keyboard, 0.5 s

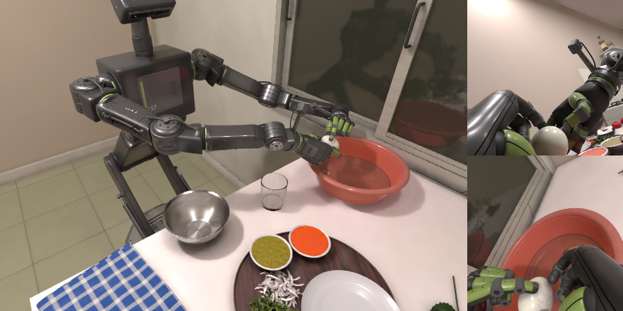R 297 508 782, 53 35 78, 73 29 -62, 23, tips 17 20 107, 16 74 108, 6 43 74, -10 40 66, -22 39 60. L 308 509 798, -42 47 -78, -2 85 52, 25, tips 14 -20 124, 15 -74 125, 7 -45 63, -10 -43 56, -22 -42 51. Camera 665, 0 58 82, 100 1 0

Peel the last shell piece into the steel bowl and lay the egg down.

R> d1 w1 L> a1 e2 j1 x15
